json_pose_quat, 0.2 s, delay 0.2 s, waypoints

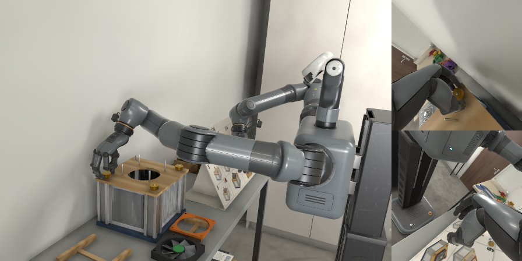R 336 -195 136, 0 0 -100, -34 94 0, 44, tips 17 16 123, 26 77 124, 6 77 124, -13 40 66. L 703 215 194, 1 0 -100, -29 -96 0, 34, tips 17 -21 124, 26 -72 124, 6 -72 125, -13 -40 66. Base. Camera 61 1182 697, 32 -90 -29, -94 -35 6
{"right": {"position": [0.336, -0.195, 0.136], "rotation": [0.001, -0.171, 0.985, -0.001], "gripper": 0.044, "thumb": [0.017, 0.016, 0.123], "index": [0.026, 0.077, 0.124], "middle": [0.006, 0.077, 0.124], "ring": [-0.013, 0.040, 0.066]}, "left": {"position": [0.703, 0.215, 0.194], "rotation": [0.002, 0.989, -0.148, 0.003], "gripper": 0.034, "thumb": [0.017, -0.021, 0.124], "index": [0.026, -0.072, 0.124], "middle": [0.006, -0.072, 0.125], "ring": [-0.013, -0.040, 0.066]}, "base": [0.000, 0.000, 0.000]}

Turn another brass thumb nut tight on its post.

{"right": {"rotation": [0.003, -0.173, 0.985, -0.002], "gripper": 0.045, "thumb": [0.016, 0.016, 0.123], "index": [0.027, 0.078, 0.124]}, "left": {"rotation": [0.002, 0.989, -0.148, 0.002], "gripper": 0.029, "thumb": [0.017, -0.026, 0.124], "index": [0.026, -0.068, 0.124], "middle": [0.006, -0.067, 0.125]}}
